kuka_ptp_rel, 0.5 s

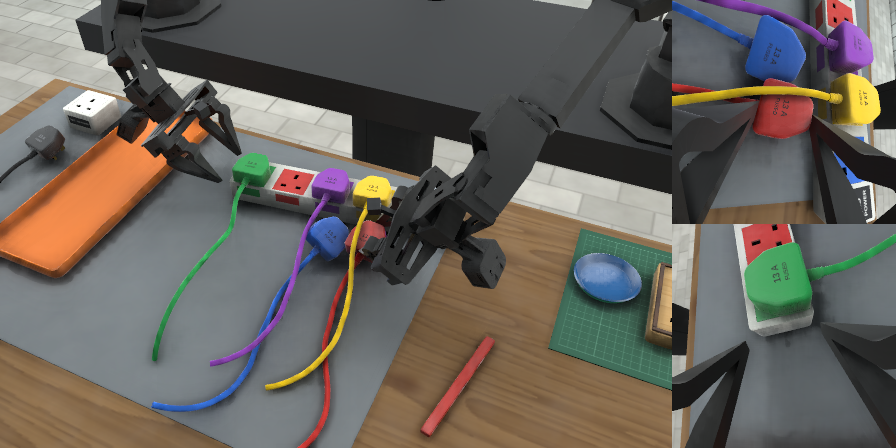R joints 32 34 101 55 42 74, 408 -119 803, -7 59 -80, 99 12 0, 66. L joints 23 44 82 48 63 87, 464 152 805, -24 -61 -75, -97 8 25, 46. Camera 997 360 1384, -64 -32 -70, -43 90 -2

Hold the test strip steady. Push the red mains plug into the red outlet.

R: PTP_REL {A1 2.76, A2 3.21, A3 -3.77, A4 0.32, A5 -0.87, A6 2.27}
L: GRIP(36.3)
